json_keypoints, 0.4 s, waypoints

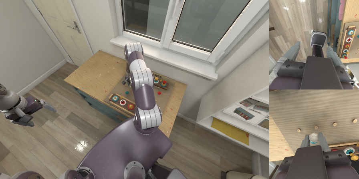R 426 -403 106, 1 0 -100, -95 -31 -1, 34. L 415 177 412, 0 0 -100, 0 -100 0, 94. Base. Head -43 57. Camera -6 -48 901, 40 -37 -84, -68 -73 0
{"right": {"points": [424.4, -402.5, 225.7, 451.9, -394.7, 106.0, 400.5, -411.2, 105.3]}, "left": {"points": [415.1, 176.5, 532.5, 414.8, 119.6, 412.4, 414.8, 233.6, 412.5]}, "base": [0.0, 0.0, 0.000], "head": [-0.745, 1.001]}

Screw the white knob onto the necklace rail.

{"right": {"points": [299.9, -315.3, 225.7, 321.8, -308.7, 105.7, 278.0, -322.8, 105.8]}, "left": {"points": [415.1, 176.9, 532.4, 414.9, 120.0, 412.3, 414.9, 234.0, 412.4]}}
